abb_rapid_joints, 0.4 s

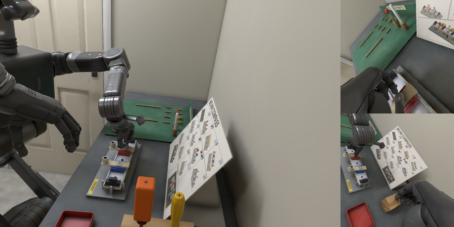R joints 109 57 -69 72 108 -92 -28, 518 -352 312, 0 0 -100, 64 77 0, 64, tips 14 7 124, 21 86 126, 4 87 126, -13 87 122, -27 89 109. L joints 107 2 -112 75 99 -104 157, 491 40 67, -4 -9 -100, 0 -100 9, 9, tips 18 -29 107, 18 -61 108, 7 -44 64, -10 -42 58, -22 -41 52. Torso joints 264. Base. Camera 846 -651 593, -23 87 -43, 94 31 11
T_ROB_R: MoveAbsJ [108.7,57.0,-69.3,71.9,107.6,-92.1,-28.3], vmax, fine, tool0;
T_ROB_R: g_MoveTo 64.3;
T_ROB_R: Set_thumb [14.4,7.1,124.4];
T_ROB_R: Set_index [20.9,86.1,125.9];
T_ROB_R: Set_middle [3.8,86.6,125.5];
T_ROB_R: Set_ring [-12.8,87.1,121.5];
T_ROB_R: Set_little [-27.1,89.0,108.9];
T_ROB_L: MoveAbsJ [106.9,2.1,-111.9,74.5,98.6,-103.9,156.6], vmax, fine, tool0;
T_ROB_L: g_MoveTo 8.6;
T_ROB_L: Set_thumb [17.6,-29.3,107.4];
T_ROB_L: Set_index [17.8,-61.3,108.3];
T_ROB_L: Set_middle [6.7,-44.4,64.3];
T_ROB_L: Set_ring [-9.8,-41.7,57.6];
T_ROB_L: Set_little [-21.8,-41.2,51.7];
Set_torso [264.4];
Set_base [0.0,0.0,0.0];

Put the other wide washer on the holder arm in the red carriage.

T_ROB_R: g_MoveTo 64.0;
T_ROB_R: Set_thumb [14.7,6.7,124.3];
T_ROB_R: Set_index [20.9,86.0,125.9];
T_ROB_R: Set_middle [3.8,86.7,125.5];
T_ROB_R: Set_ring [-12.8,87.2,121.5];
T_ROB_R: Set_little [-27.5,89.0,109.0];
T_ROB_L: MoveAbsJ [106.7,1.7,-111.9,74.1,98.5,-103.9,156.7], vmax, fine, tool0;
T_ROB_L: g_MoveTo 0.0;
T_ROB_L: Set_thumb [16.7,-32.0,105.6];
T_ROB_L: Set_index [18.8,-56.1,105.8];
T_ROB_L: Set_middle [6.7,-44.0,64.5];
T_ROB_L: Set_ring [-9.9,-41.9,57.5];
T_ROB_L: Set_little [-21.4,-40.8,51.9];
Set_base [0.0,-0.1,0.0];
